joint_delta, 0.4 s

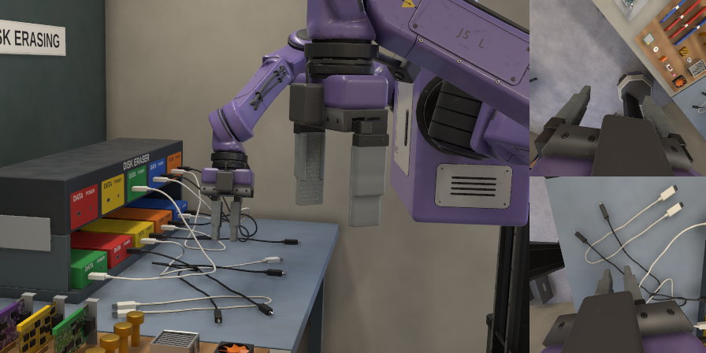R joints 116 38 53 115 -58 -58 -7, 438 -83 975, 1 26 -97, 100 -4 0, 23. L joints 104 118 106 121 -10 -160 104, 257 522 1161, 0 0 -100, 48 -88 0, 94. Torso joints 816. Base. Camera 281 1201 1292, 7 -99 -16, -100 -7 2

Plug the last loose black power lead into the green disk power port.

R409391566497501481316500 L498500502500502500501500 B500500500
